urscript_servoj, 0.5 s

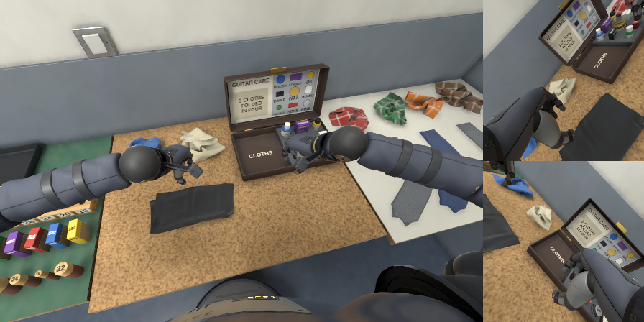R joints 42 64 -62 124 41 -57 42, 462 -214 157, 0 1 -100, 93 37 0, 25, tips 15 19 124, 15 75 126, 6 43 74, -10 40 66, -21 39 59. L joints 59 45 -82 122 31 -71 63, 473 105 158, 0 0 -100, -95 31 0, 26, tips 15 -19 124, 15 -75 126, 6 -44 74, -10 -40 66, -21 -39 59. Torso joints 811. Base. Head -8 55. Camera 122 -10 692, 57 -8 -82, -14 -99 0
servoj([0.7250, 1.1210, -1.0907, 2.1717, 0.7137, -0.9914, 0.7290]) # right
rq_move(188) # right
set_thumb([0.015, 0.019, 0.124]) # right
set_index([0.015, 0.075, 0.126]) # right
set_middle([0.006, 0.043, 0.074]) # right
set_ring([-0.010, 0.040, 0.066]) # right
set_little([-0.021, 0.039, 0.059]) # right
servoj([1.0240, 0.7924, -1.4283, 2.1304, 0.5443, -1.2305, 1.1068]) # left
rq_move(187) # left
set_thumb([0.015, -0.019, 0.124]) # left
set_index([0.015, -0.075, 0.126]) # left
set_middle([0.006, -0.044, 0.074]) # left
set_ring([-0.010, -0.040, 0.066]) # left
set_little([-0.021, -0.039, 0.059]) # left
set_torso([0.811])
set_base([0.000, 0.000, 0.0000])
set_head([-0.1403, 0.9580])

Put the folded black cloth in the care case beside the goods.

servoj([0.7243, 1.1220, -1.0929, 2.1725, 0.7110, -0.9893, 0.7308]) # right
set_thumb([0.016, 0.019, 0.124]) # right
set_index([0.015, 0.074, 0.125]) # right
servoj([1.0234, 0.7930, -1.4296, 2.1308, 0.5427, -1.2295, 1.1078]) # left
set_thumb([0.016, -0.019, 0.124]) # left
set_middle([0.007, -0.044, 0.075]) # left
set_ring([-0.010, -0.041, 0.065]) # left
set_torso([0.767])
set_head([-0.1430, 0.9574])
